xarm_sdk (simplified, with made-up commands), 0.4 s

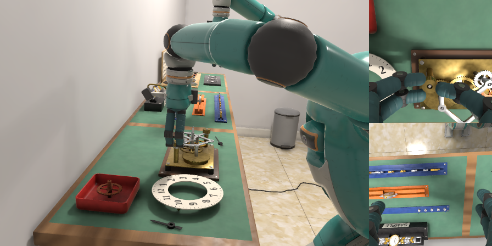R 416 -338 213, 0 0 -100, 0 100 0, 126, tips 0 -75 146, 12 74 147, -12 74 147. L 507 150 69, 0 -1 -100, -5 -100 1, 11, tips 0 15 129, 12 -14 130, -12 -13 130. Base. Camera 446 903 355, 6 -95 -30, -100 -8 5
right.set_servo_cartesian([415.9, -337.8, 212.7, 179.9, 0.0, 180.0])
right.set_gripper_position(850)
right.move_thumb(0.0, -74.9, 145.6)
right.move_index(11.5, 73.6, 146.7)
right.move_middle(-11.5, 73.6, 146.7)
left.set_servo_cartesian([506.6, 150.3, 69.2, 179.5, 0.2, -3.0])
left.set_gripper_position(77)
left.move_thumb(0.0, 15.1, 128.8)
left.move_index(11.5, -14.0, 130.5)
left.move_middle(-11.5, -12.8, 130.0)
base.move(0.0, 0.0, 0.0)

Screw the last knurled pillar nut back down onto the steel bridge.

right.set_servo_cartesian([416.2, -337.8, 212.4, 179.9, 0.0, 180.0])
left.set_servo_cartesian([506.2, 150.6, 69.2, 179.7, -0.2, -55.7])
left.set_gripper_position(0)
left.move_thumb(0.0, 11.7, 126.9)
left.move_index(11.5, -9.0, 127.8)
left.move_middle(-11.5, -9.4, 128.2)
base.move(-0.1, -0.1, 0.0)
